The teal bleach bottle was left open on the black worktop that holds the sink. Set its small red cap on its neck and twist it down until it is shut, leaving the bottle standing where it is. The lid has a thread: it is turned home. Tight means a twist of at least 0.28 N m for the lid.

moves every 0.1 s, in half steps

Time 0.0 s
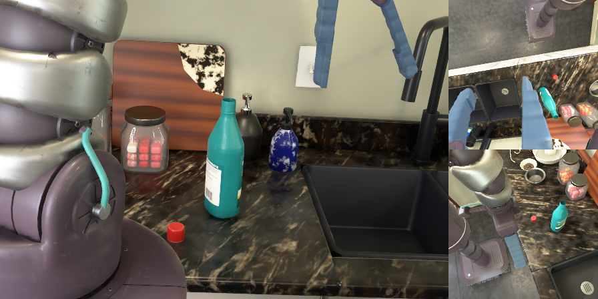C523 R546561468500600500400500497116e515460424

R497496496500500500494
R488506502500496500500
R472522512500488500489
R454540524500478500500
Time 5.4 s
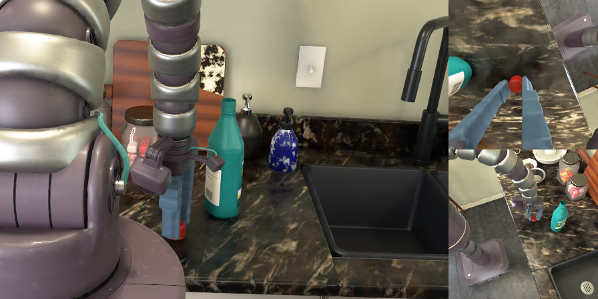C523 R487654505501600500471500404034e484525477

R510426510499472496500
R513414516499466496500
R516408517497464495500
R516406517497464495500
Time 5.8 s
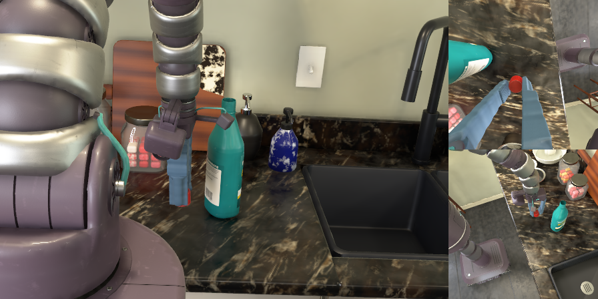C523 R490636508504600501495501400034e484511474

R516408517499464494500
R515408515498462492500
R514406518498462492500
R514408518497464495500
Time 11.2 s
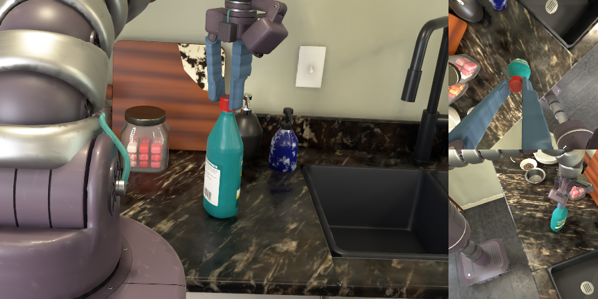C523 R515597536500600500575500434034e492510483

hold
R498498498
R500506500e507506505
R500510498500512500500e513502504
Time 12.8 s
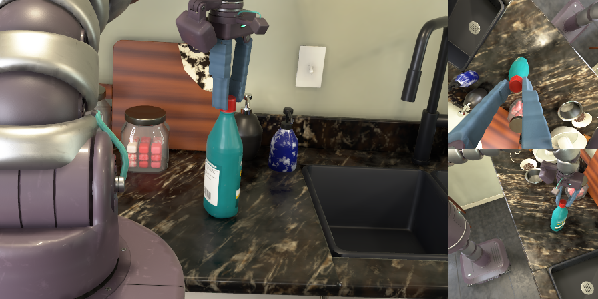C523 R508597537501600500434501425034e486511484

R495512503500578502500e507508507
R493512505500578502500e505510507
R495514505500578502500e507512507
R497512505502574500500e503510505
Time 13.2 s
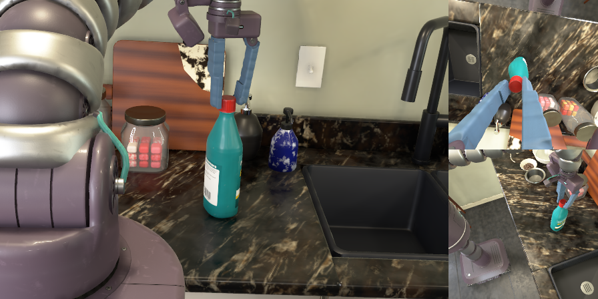C523 R507597539501600500404501474034e486513486

R498514502500564500500e505512505
R500510500500546502500e509508502
R499502496500522502500e508496500
R499498494500506500518
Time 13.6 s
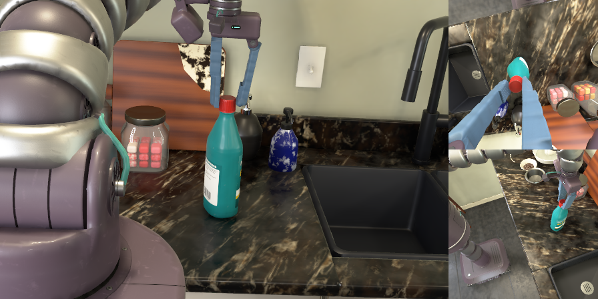C523 R507597540500600500400500500034e487513486

hold
hold
hold
R495498495500494500500
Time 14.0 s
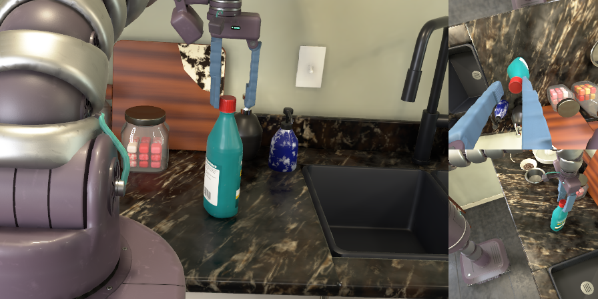C523 R507597540500600500400500500052e487512486

R491498494500482500500
R490496490500464500500
R496492489502442500500
R500494482500422502500
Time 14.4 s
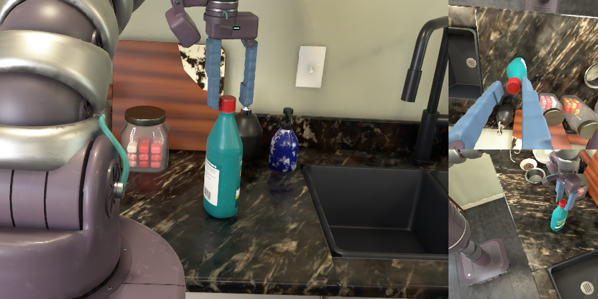C523 R506598538501600500406501466052e488507484

R507496482500410502500
R511496482500404502500
R513494483500404500500
R513496485498404500500
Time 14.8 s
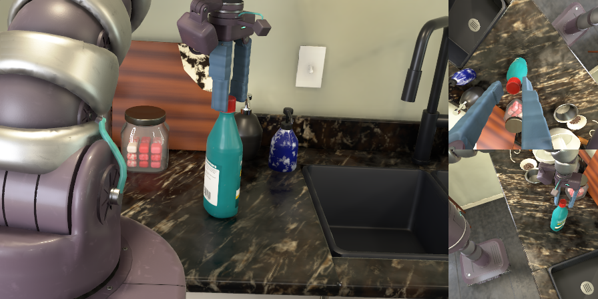C523 R509597535501600500452501412052e492502481

R515498491498402500500
R517498495500404502500
R518498496500404502500
R518496498500404502500
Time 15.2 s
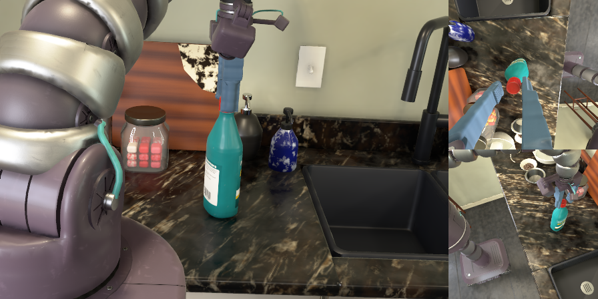C523 R513597534500600500523500403052e496503480

R515498503500402500500
R513498504500414500500
R507494507502434500500
R503494505502458500500
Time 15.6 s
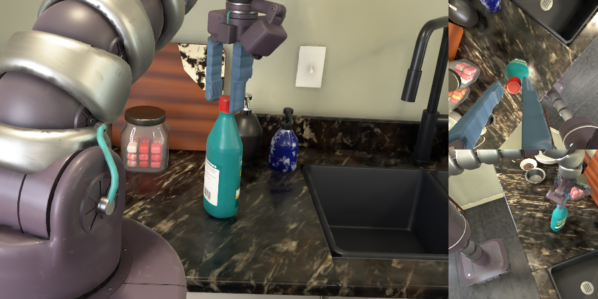C523 R516597536500600500572500431052e499506481

hold
R498498498500496502500
hold
hold
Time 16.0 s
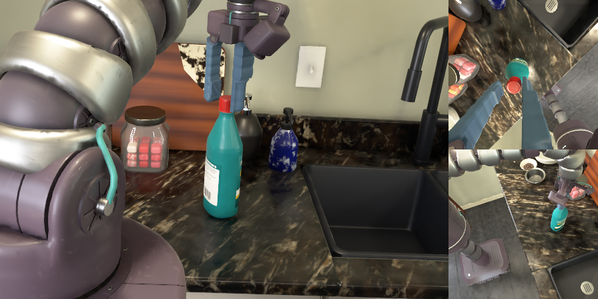C523 R516597536500600500575500434052e500507481

R496494501502500500491
R493492505502500500460
R495492503500500498460
R496496499500500498465
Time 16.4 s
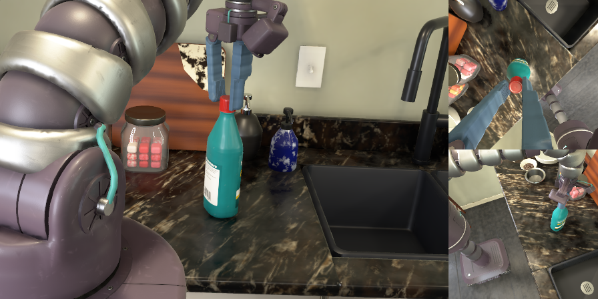C523 R515597537500600500575500434034e500507482

hold
hold
R500502498
R500506498500504502500
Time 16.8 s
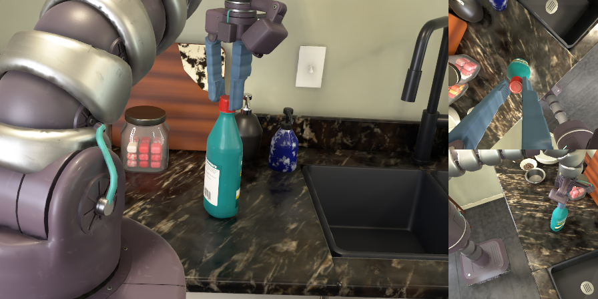C523 R515597537500600500575500434034e500507482

R497508496500520500500
R493512493500538500500
R490512492500556500500
R490512492500572500500
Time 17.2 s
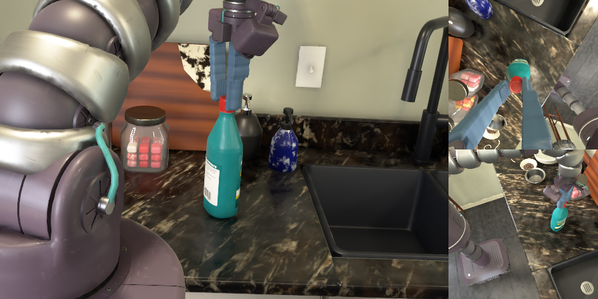C523 R514597536500600500550500413034e498506482

R488512492500576500500
R489512494500576500500
R489514494500576500500
R489514496500578500500
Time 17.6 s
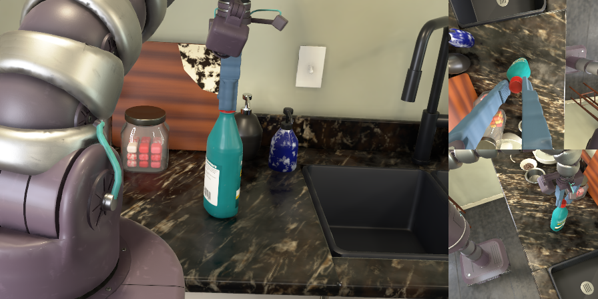C523 R511597536500600501495501400034e496504482

R489514498500578500500
R489514498500576500500
R490514500500576500500
R490514502500574500500e480518510
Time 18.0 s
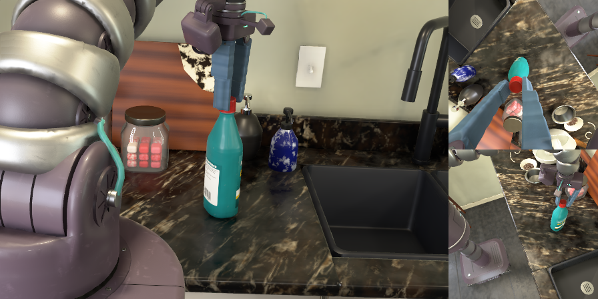C523 R509597536500600500443500418034e493504482

R492516502500568500500e482520510
R492516502500556500500e487518507
R498516498498532500500e496516503
hold
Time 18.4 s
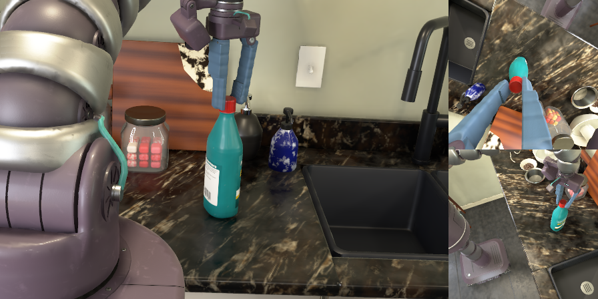C523 R508597538500600501419500441034e490507484

hold
R499520496500510500500
R499522496500518500500
R499524496
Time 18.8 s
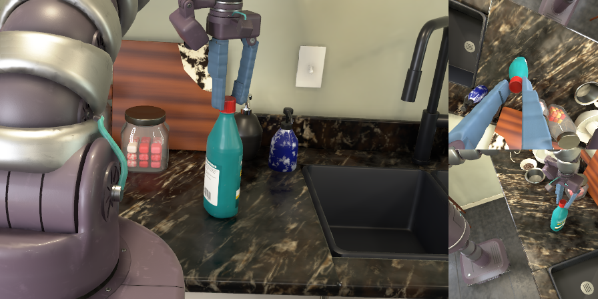C523 R508597538500600501415501447034e490507484

R499524494498504500500
hold
hold
R499524496498514500500
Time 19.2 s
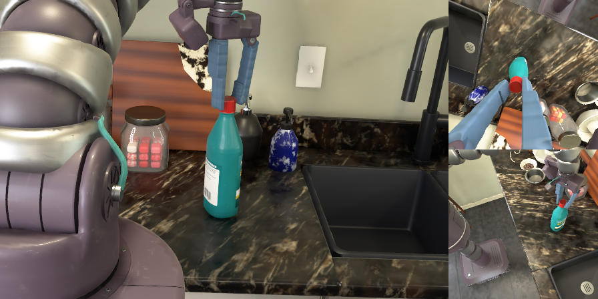C523 R508597538500600501414501449034e490507484

R500526498498526500500
R500526498498528500500
R500526498498524500500
R499526496498516500500
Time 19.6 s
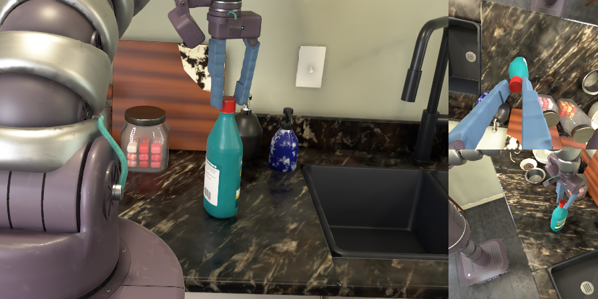C523 R507597539501600501407501465034e489508484

hold
hold
R501528496498514502500
R502528498498522502500
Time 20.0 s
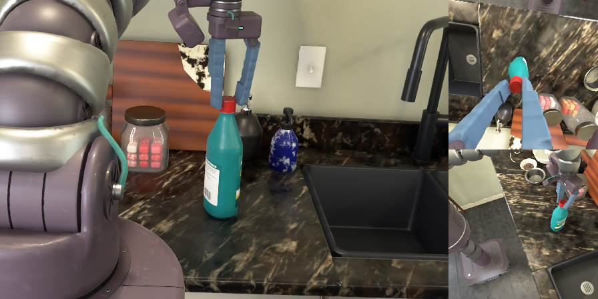C523 R508597539500600501404501471034e489509485

R501528496498518500500
hold
R501528494
R502498500500500500500
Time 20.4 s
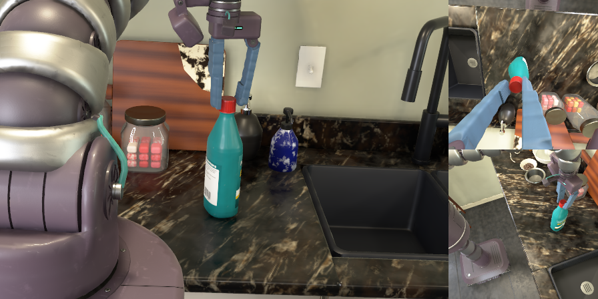C523 R507597539501600501403501475034e488510485

hold
hold
hold
hold
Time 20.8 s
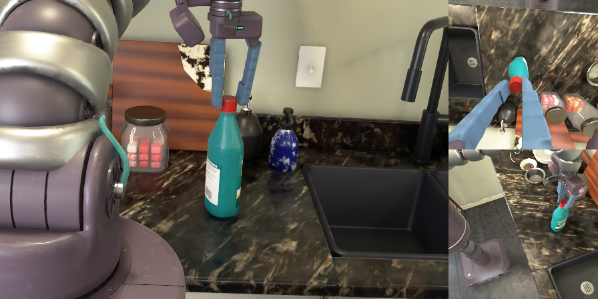C523 R508597540501600501403501475034e489509485

R497498495500500500518
hold
hold
hold
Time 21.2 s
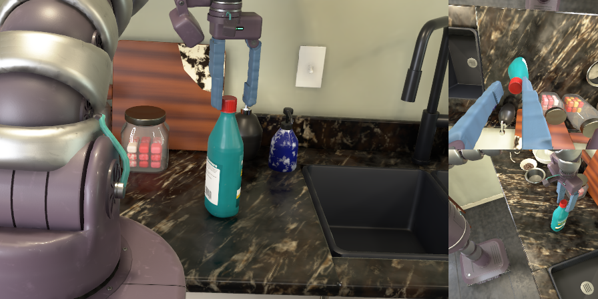C523 R508598539501600501403501475052e488508484

R496490499500500500513
R491480496
R490462490500500500523
R491440485
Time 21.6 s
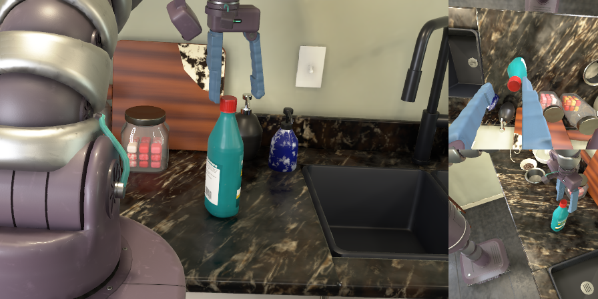C523 R506592538501600501403501475083e488505483

R493426475500500500525
R489428455e489436465
R485438438498500500521
R481452436
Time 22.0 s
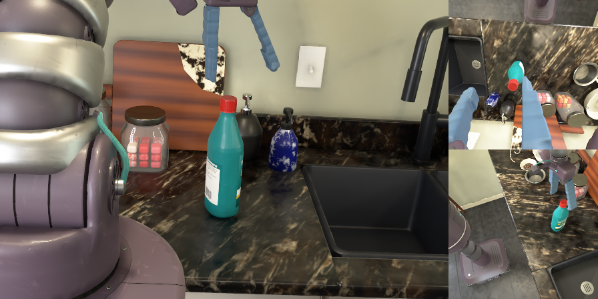C523 R504579529501600503403502474116e486489474

R487468444
R493484467
hold
R500498500
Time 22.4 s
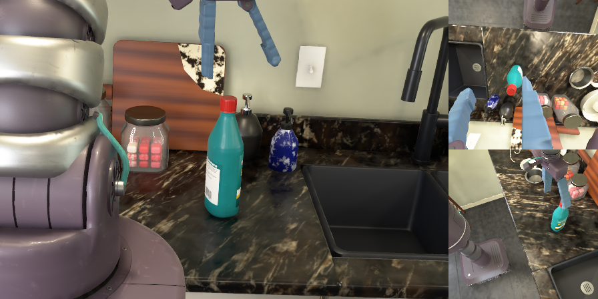C523 R502577523501600502403501474116e487482468

hold
hold
hold
hold
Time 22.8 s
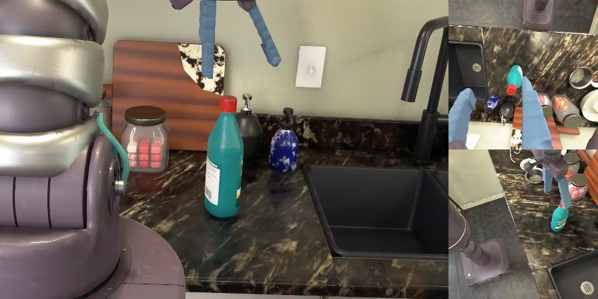C523 R502577523501600501403501474116e487482468

hold
hold
hold
hold
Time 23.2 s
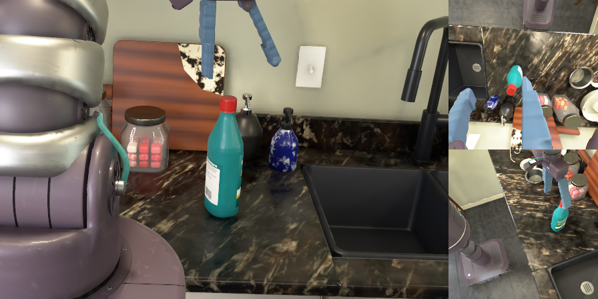C523 R502577523501600501403501474116e487482468

done
